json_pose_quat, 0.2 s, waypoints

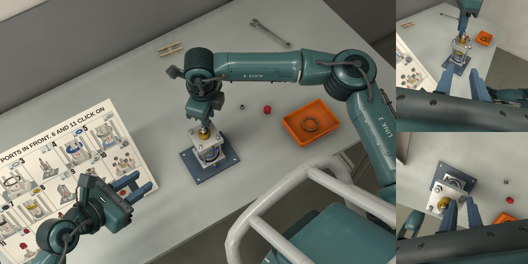R 516 -36 169, 0 0 -100, 64 -77 0, 18. L 418 180 228, 31 -83 -47, -94 -35 -1, 30. Base. Camera 43 138 1019, 46 -14 -88, -47 -88 -11
{"right": {"position": [0.516, -0.036, 0.169], "rotation": [0.002, -0.941, -0.338, -0.001], "gripper": 0.018}, "left": {"position": [0.418, 0.180, 0.228], "rotation": [0.291, 0.704, -0.492, 0.422], "gripper": 0.030}, "base": [0.000, 0.000, 0.000]}

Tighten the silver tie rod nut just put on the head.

{"right": {"position": [0.517, -0.036, 0.169], "rotation": [-0.001, -0.692, -0.722, -0.003]}, "left": {"position": [0.417, 0.181, 0.228], "rotation": [0.294, 0.703, -0.494, 0.420]}, "base": [-0.001, 0.000, 0.000]}
